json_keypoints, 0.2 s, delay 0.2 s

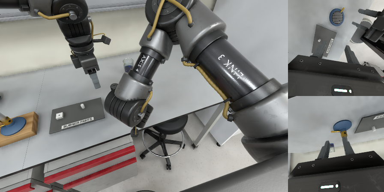R 499 -54 106, 70 6 -71, -9 100 0, 40. L 556 58 245, 0 0 -100, -97 -24 0, 60. Camera 127 -22 576, 65 -18 -73, -27 -96 0
{"right": {"points": [414.6, -61.8, 190.7, 501.8, -84.4, 106.0, 496.5, -24.3, 105.9]}, "left": {"points": [555.5, 58.0, 364.7, 516.7, 48.5, 244.7, 594.4, 67.4, 244.7]}}

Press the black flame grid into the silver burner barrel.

{"done": true}
